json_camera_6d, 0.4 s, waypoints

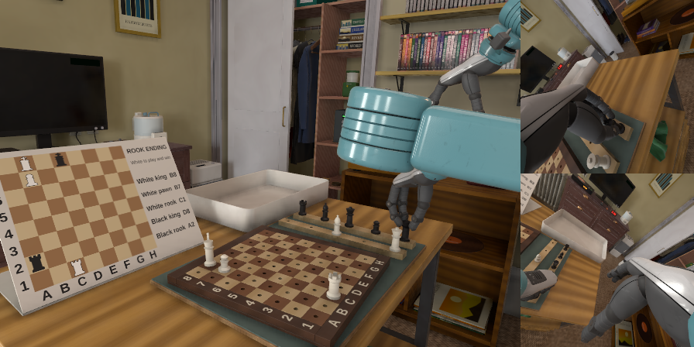R 416 -117 788, -2 98 22, -53 -19 83, 96, tips 15 -12 123, 21 106 124, 4 106 125. L 313 102 775, -2 97 22, 38 22 -90, 12, tips 15 -33 124, 21 -61 125, 4 -59 125. Base. Camera 325, 2 -98 -22
{"right": {"position": [0.416, -0.117, 0.788], "rotation": [-0.848, 0.098, -0.520, -0.529, -0.194, 0.826], "gripper": 0.096, "thumb": [0.015, -0.012, 0.123], "index": [0.021, 0.106, 0.124], "middle": [0.004, 0.106, 0.125]}, "left": {"position": [0.313, 0.102, 0.775], "rotation": [0.925, -0.065, 0.374, 0.379, 0.216, -0.900], "gripper": 0.012, "thumb": [0.015, -0.033, 0.124], "index": [0.021, -0.061, 0.125], "middle": [0.004, -0.059, 0.125]}, "base": [0.000, 0.000, 0.000]}

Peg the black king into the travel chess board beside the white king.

{"right": {"position": [0.416, -0.117, 0.788], "rotation": [-0.848, 0.098, -0.520, -0.529, -0.194, 0.826], "gripper": 0.096, "thumb": [0.015, -0.012, 0.123], "index": [0.021, 0.106, 0.124], "middle": [0.004, 0.106, 0.125]}, "left": {"position": [0.313, 0.099, 0.774], "rotation": [0.925, -0.064, 0.374, 0.379, 0.216, -0.900], "gripper": 0.009, "thumb": [0.016, -0.033, 0.124], "index": [0.021, -0.054, 0.125], "middle": [0.004, -0.058, 0.126]}, "base": [0.000, 0.000, 0.000]}
